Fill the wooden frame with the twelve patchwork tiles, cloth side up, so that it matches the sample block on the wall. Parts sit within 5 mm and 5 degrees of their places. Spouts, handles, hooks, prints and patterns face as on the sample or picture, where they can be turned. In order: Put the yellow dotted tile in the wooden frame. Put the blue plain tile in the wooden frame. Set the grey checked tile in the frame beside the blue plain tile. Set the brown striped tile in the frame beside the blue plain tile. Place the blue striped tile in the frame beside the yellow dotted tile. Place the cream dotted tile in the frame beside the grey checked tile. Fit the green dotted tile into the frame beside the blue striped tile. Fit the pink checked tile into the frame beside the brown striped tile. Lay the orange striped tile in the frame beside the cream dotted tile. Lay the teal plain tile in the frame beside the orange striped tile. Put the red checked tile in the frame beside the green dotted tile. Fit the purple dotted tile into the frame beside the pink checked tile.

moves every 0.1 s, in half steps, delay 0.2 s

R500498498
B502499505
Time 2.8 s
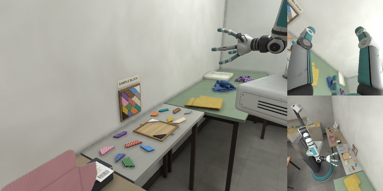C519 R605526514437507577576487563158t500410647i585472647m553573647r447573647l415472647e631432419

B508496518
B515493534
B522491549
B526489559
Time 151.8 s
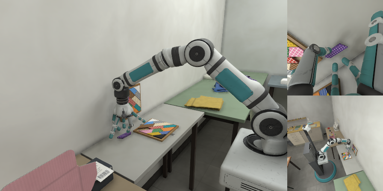C519 R468628480500600500429500570041t500471646i613464629m517523647r483523647l387463629e552525438

R502498500500500500500
hold
hold
R504504501
R506512501
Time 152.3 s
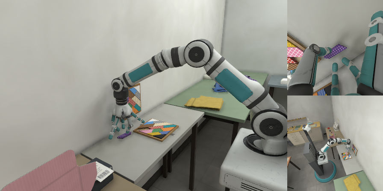C519 R468628480500600500429500570041t500471646i613464629m517523647r483523647l387463629e552525438

R506520499
R506522499
R504520499
R504516501
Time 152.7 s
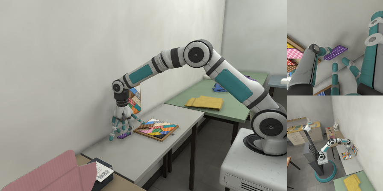C519 R468631480500600500429500570041t500471646i613464629m517523647r483523647l387463629e551526438

R502508500
hold
hold
hold
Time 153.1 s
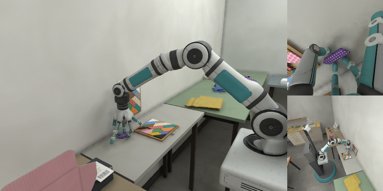C519 R469634480500600500429500570041t500471646i613464629m517523647r483523647l387463629e551527439

hold
R502496500
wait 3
Rt500503500m498497500r502497500
Rt500504500m497496500r503496500
Rt500504500
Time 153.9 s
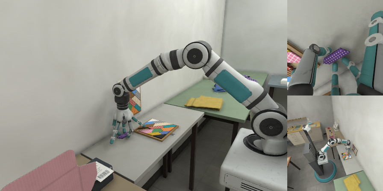C519 R469634480500600500429500570040t500472646i613464629m516523647r483523647l387463629e551527439

Rt500504500m497496500r503496500
Rt500504500m497496500r503496500
Rt500504500m497496500r503496500
Rt500504500m497496500r503496500
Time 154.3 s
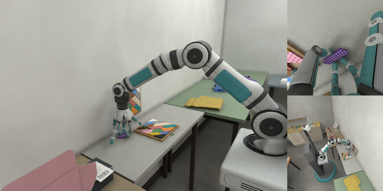C519 R469634480500600500429500570029t500477646i613464629m513518647r487518647l387463629e551527439

Rt500501499i499500500m499498499r501498499
Rt500502498i496501503m499498498r502498498l502501502
Ri495501505l503501503
R502492500t500504499i497501503m498498499r502498499l504501503
R502480500i496501503r501498499l503501503
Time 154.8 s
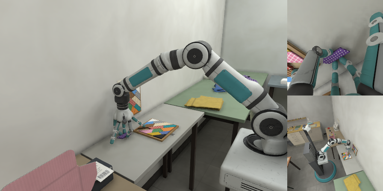C519 R469634480500600500429500570026t500477646i610464631m512516646r488517647l389464631e551527439

R504470501i496501503
R504464499500500502500i496501503r501497499l503501503
R508468499501500504500m499497499l501500501
R514476499503498507500
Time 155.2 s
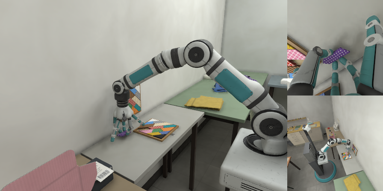C519 R469629480499600500429500570026t500478647i606466635m512517647r488517647l392465633e553524438

R527484495505490507500
R538486493506478509500
R548486492510458510500
R554486491512436510500
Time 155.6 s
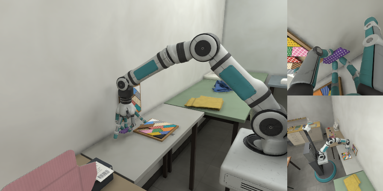C519 R474625479493600503423493564026t500478647i604466636m512516647r488517647l392465634e559517435

R554488491515420507500
R551490497518412503500
R547494500520408500500
R540496503519408495500
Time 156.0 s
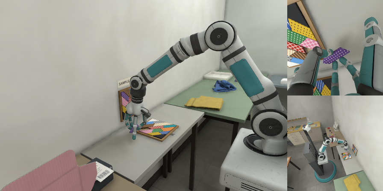C519 R485623477484598508402483510026t500478647i604466636m512516647r488517647l392465634e571508430

R533496506518408493500
R528500513518408491500
R523502518516410489500
R517506519513410484500
